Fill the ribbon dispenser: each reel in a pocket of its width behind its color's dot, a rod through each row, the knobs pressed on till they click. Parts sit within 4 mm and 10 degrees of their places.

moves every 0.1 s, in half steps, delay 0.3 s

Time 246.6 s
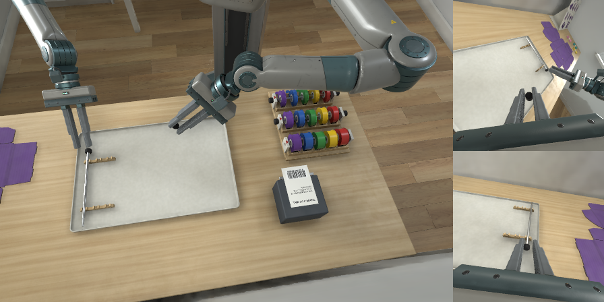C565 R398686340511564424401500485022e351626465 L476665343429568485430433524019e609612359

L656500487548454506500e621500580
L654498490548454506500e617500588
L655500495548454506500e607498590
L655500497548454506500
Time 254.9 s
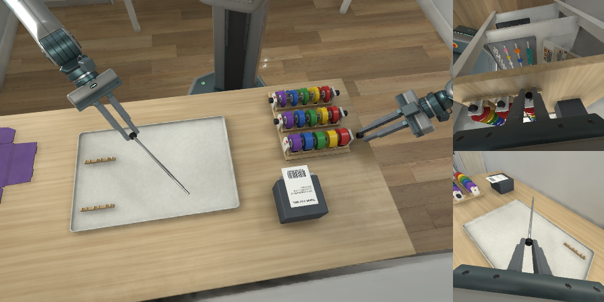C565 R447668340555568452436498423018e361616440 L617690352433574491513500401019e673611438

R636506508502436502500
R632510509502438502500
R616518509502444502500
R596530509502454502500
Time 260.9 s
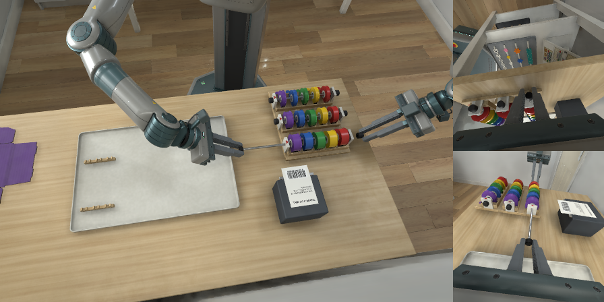C565 R522688339576565511514500401018e417638397 L617690353433574491513500401019e673610438

R549496508
R527496506
R514496504500500498500
hold
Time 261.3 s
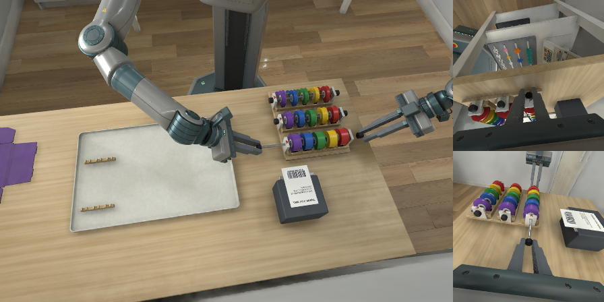C565 R535688341576565510514500401018e424638394 L617690352433574491513500401019e673610438

hold
hold
hold
R500498502
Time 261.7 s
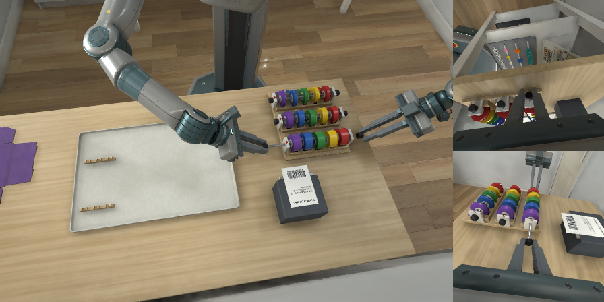C565 R537688341576564511514500401018e425638394 L617690352433574491513500401019e673610438

R501500504
R505500505
R509498506
R513498506
R514498504
R514498504
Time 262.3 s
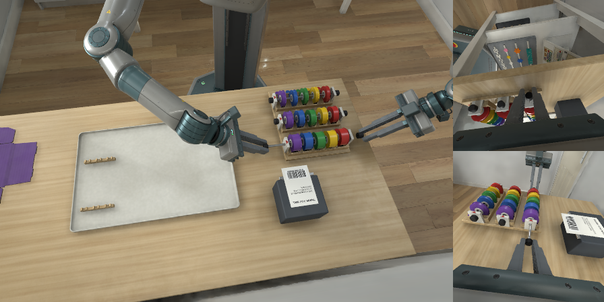C565 R538688342576564511514500401018e426638394 L617690353433574491513500401019e673610438

R514498504
R515496505
R515496507
R515496505
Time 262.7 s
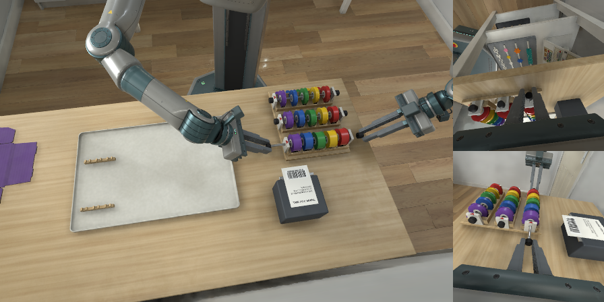C565 R540688342576564511514500401018e427638393 L617690353433574491513500401019e673610438

R515496505
R515498505498498498500
R514498504
R514498504
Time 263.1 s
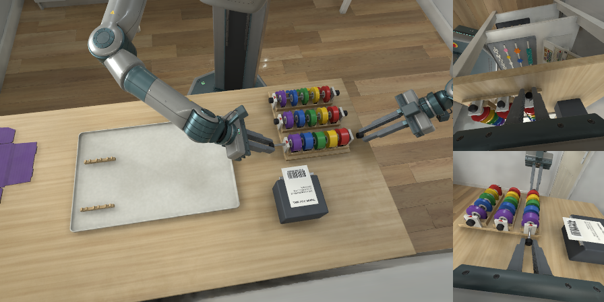C565 R543688342576564511514500401018e429638393 L617690353433574491513500401019e673610438

R515496505500500500500
R515496507
R515496507
R515498507
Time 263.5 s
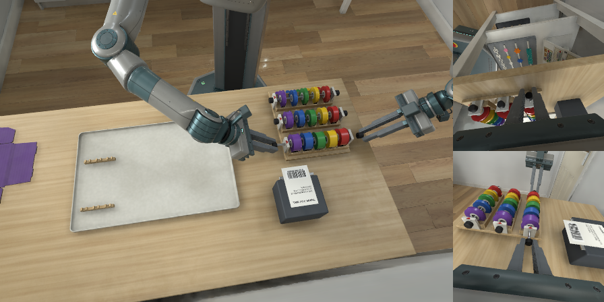C565 R545688343576564511515500401018e431639393 L617690353433574491513500401019e673610438

R515498505
R515498505
R514496504
R515496505
